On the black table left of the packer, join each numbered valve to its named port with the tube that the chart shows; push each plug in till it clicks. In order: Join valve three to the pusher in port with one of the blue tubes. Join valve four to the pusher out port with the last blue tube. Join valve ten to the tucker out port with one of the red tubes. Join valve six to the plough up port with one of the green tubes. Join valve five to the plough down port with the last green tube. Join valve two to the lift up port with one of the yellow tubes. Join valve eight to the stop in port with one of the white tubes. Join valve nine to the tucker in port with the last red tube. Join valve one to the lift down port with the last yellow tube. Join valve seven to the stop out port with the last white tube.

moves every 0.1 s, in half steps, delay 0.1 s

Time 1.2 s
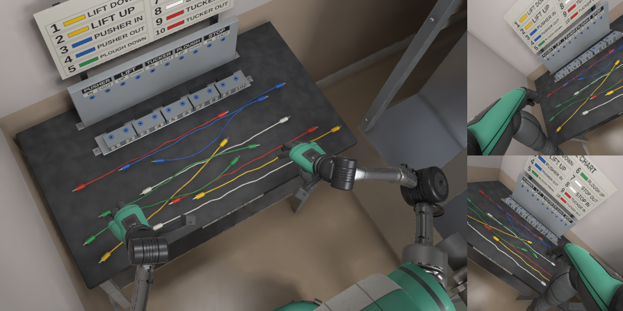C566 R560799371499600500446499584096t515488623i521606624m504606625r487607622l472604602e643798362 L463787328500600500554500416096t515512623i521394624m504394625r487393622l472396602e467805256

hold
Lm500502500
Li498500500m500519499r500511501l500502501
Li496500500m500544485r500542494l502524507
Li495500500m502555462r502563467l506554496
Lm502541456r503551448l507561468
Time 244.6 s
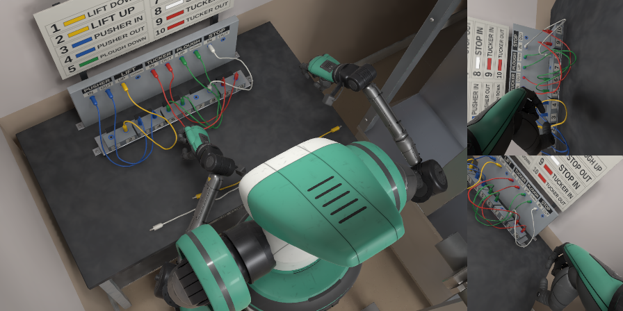C566 R582823455497598520431484570009t517529606i518564607m506543574r490540566l478539560e650811369 L484841406435576507496506400009t517470607i517435608m506457574r490460566l478461559e483834305

R556538475516516472500 L517528463497472501500e506502501
R550542474514518471500 L515528462495472501500e512502503
R544548472514518469500 L515528462495472501500
R538552474512516468500 L518526462495472501500
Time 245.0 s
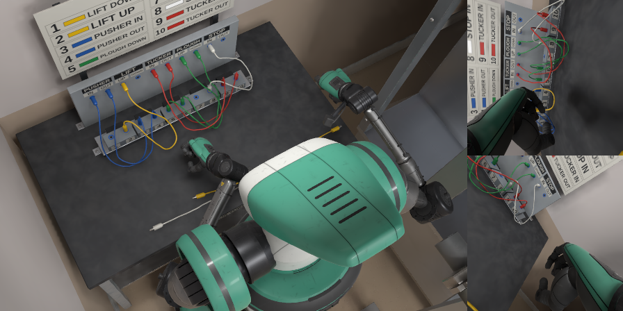C566 R596832450524592532438488578009t517529606i518564607m506543574r490540566l478539560e651812351 L488848396435575490519503402009t517470607i517435608m506457574r490460566l478461559e487835305

R534554473512516468500 L518526462496472500500
R530558473510516467500 L520528458497472501500e543508486
R525564473509514468500 L522530455496474502500e543506481
R521574473507510476500 L522532455497482501500
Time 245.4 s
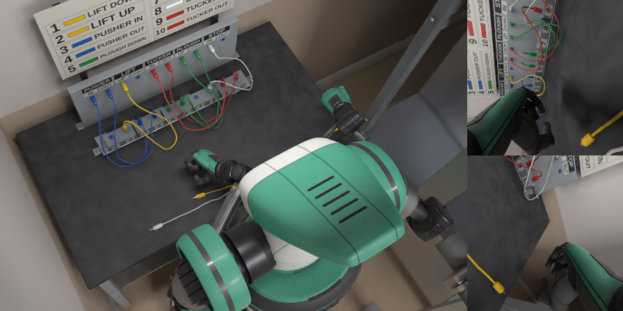C566 R604842445546582535445495583009t517529606i518564607m506543574r490540566l478539560e650814344 L491853388438575476537501407009t517470607i517435608m506457574r490460566l478461559e493836303

R518578473504504486500 L520534461497490501500
R512570479502502492500 L515534470
R508554486 L510528483
R503530495500500500500 L504518493
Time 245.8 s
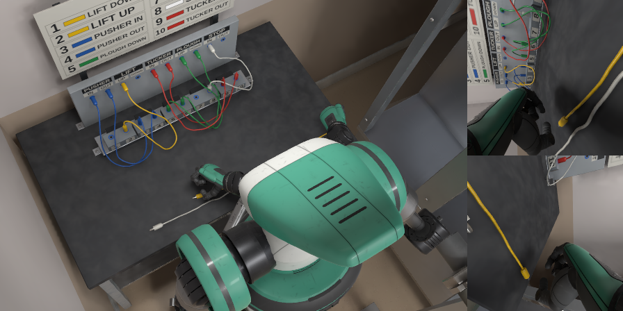C566 R608858440557574535449498586009t517529606i518564607m506543574r490540566l478539560e646815336 L496860379440574470545500411009t517470607i517435608m506457574r490460566l478461559e497837297

hold
R500500500
hold
R500500500 L501502498501502498500
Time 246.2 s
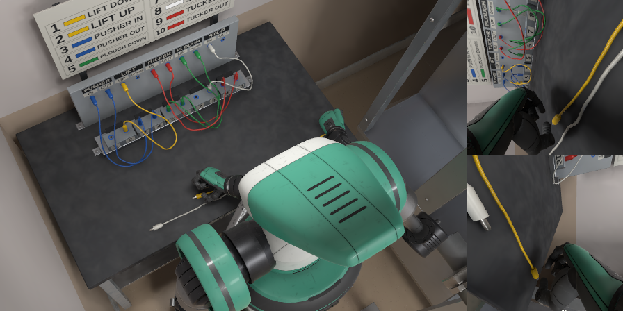C566 R609861439557574535449498586009t517529606i518564607m506543574r490540566l478539560e645815335 L496862378439573469545500411009t517470607i517435608m506457574r490460566l478461559e498837296

R500510500500504500500 L502512497501512498500
R500522500499508502500 L500522496500520500500
R499524502 L499526497500516500500
R500522500500502500500 L499522502
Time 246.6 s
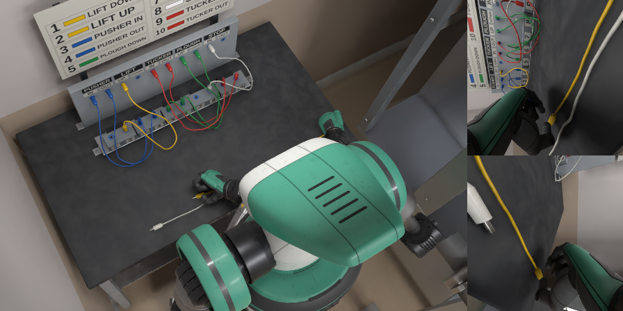C566 R609865439558575533452498588009t517529606i518564607m506543574r490540566l478539560e644817334 L496866378437574475537500407009t517470607i517435608m506457574r490460566l478461559e495837293

R500516500 L498514508
R500510500 L494508515
R500506500 L494506515
R500504500 L496506511
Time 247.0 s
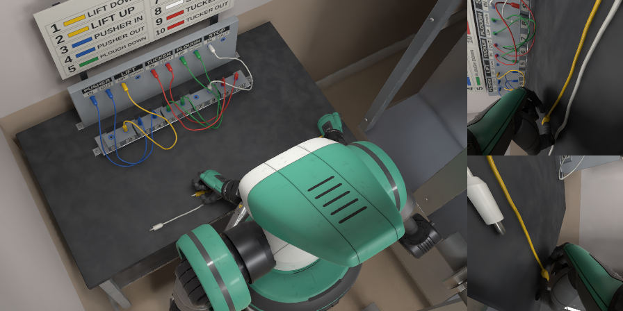C566 R609868439558575533452498588009t517529606i518564607m506543574r490540566l478539560e642818334 L495869380437574476536500407009t517470607i517435608m506457574r490460566l478461559e494837293

L499504506
Ri500500501 Lt501500500
Rt501500501
Rt500502501i500498501 Lt501498500i500503500
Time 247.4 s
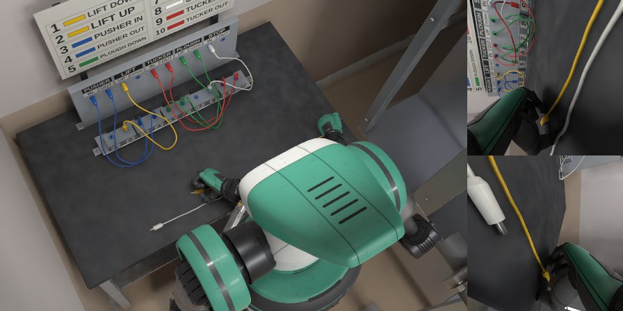C566 R609868439558575533452498588009t517529606i518564608m506543574r490540566l478539560e642818334 L495869381437574476536500407009t517470606i518436608m506457574r490460566l478461559e494837294

Rt500505500i500495500 Lt501495500i501505500
hold
Ri501495500 Li501505500
Ri500495500 Li500505500
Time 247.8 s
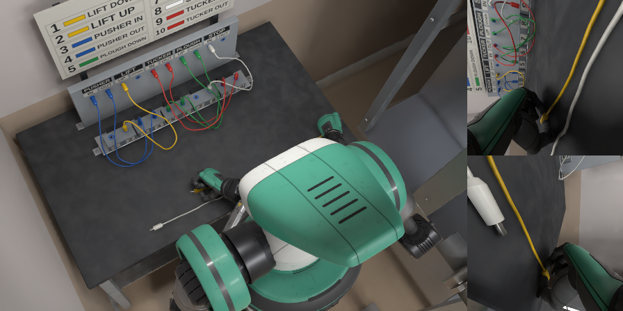C566 R608868439558575533452498588003t517534606i518561608m506543574r490540566l478539560e642818334 L495869381437574476536501407003t517466606i518440608m506457574r490460566l478461559e494837294

Rt500501500 Lt501503500i500501500
Rt501500499i501497499 Lt501496497i501506497m500500499r500500499l501500499
Rt502509495i502491494m500500498r500500498l501500498 Lt502488492i503512492m500500497r500500497l501500497
Rt502516491i503485490m500500497r500500497 Lt503482489i504516489
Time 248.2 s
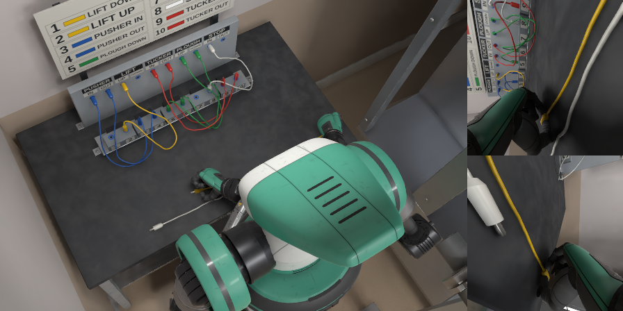C566 R608868439558575533452498588002t518534606i518559608m506543574r490540566l478539559e642818334 L495869381437574476536500407002t518466606i519442607m506457573r490460565l479461559e494837294

Rt502517490i503484490m500500497l501500497 Lt502483491m500500497r500500497
Rt502519489i503482489m500500497r500500497 L501504498t502482490i502518489m500500497r500500497l501499498
R498496499m500500497r499500497l500500498 L502494501m500500497l501499498
R497488498m500500497l500500498 L503486502m500500497r500500497l500499498
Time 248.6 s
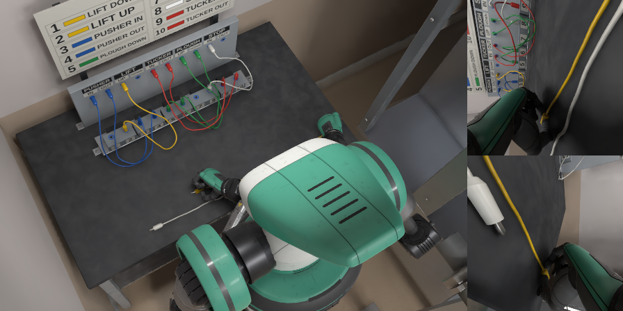C566 R609868439558575533452498588001t518535606i519558608m506543570r491540562l479539556e642818334 L495869381437574476536500407001t518465606i518442607m506457569r490460561l479460555e494837294

R495478497t502517490i503483489m500500497r500500497l500501498 L505478503t502483490i504516489m500500497r500500497l500500498
R493472496t502513493i502487492m500500497l501501498 L505474503t501488493i503512492m500500497l500500498
R491470495t501508495i501491495m500500497r500501497l500501498 L507472504t500492496i502508495m500500497r500499497l500499498
R493474496m500500497r500501497l500501498 L507472504m500500497l500499498
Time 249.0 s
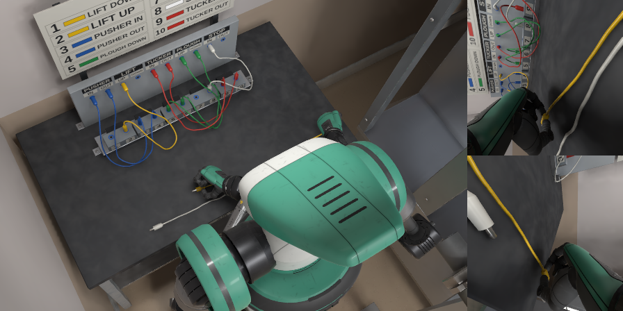C566 R607863439558575533452498588001t518534606i518558608m506543566r490540559l479540554e642818334 L496864382437574476536500407001t518466606i519442608m507456565r490460558l479460553e495837295

R496484500l500500498 L505482503m500499498
R498494499m500501498r500501499l500501498 L502494501r499499499l500499499
hold
hold
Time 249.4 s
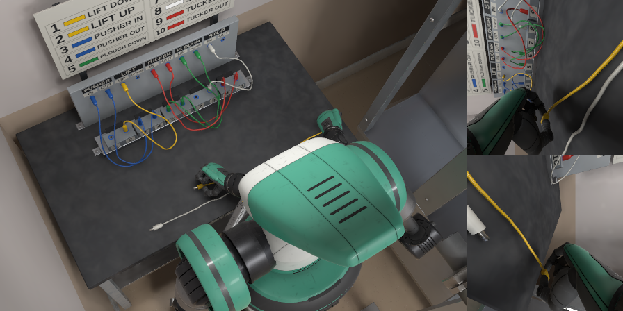C566 R606860438558575533452498588002t518534606i518558608m506544563r490541556l478541551e643818334 L497861382437574476536500407002t518466606i519442608m507456563r490459556l478458551e496837297

R470488499m500501500r499501499 L488482512m500499500r500498499
R438478499 L475464527
R415470499 L459452534507498495500e480498526
R403466499 L448450534517496491500
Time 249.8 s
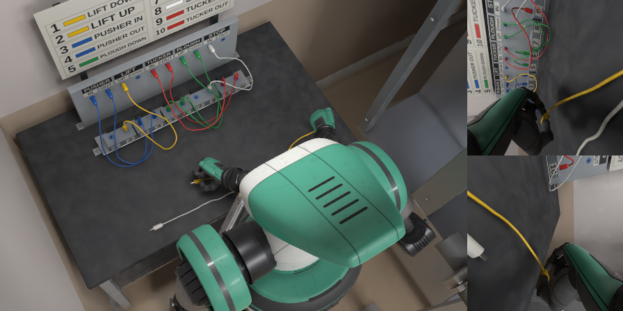C566 R598857438558575533452498588002t518534606i518558608m506545563r490542556l478542551e640821336 L494856386437574477536501407002t518466606i519442608m506455563r490457555l478458551e496837299

R397464498 L446456529522496485500
R395464497e429542551 L452464523526496483500
R396466495 L457470519528496484500
R398468496500496500500 L456472516526498483500
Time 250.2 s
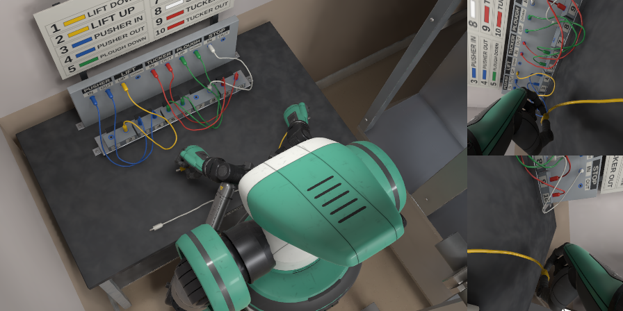C566 R576849437558574533452498588002t518534606i518558608m506545563r490542556l478542551e626831346 L483848392447584488539512409002t518466606i519442608m506455563r490457555l478458551e490836300

R406470498499484502500 L454472515527498481500
R418474498496472502500 L453472517527498481500
R434480498495464504500t500511495i502490494r500501500 L454474515525500480500
R447484499495462504500t501513493i503488492 L452474514525500480500
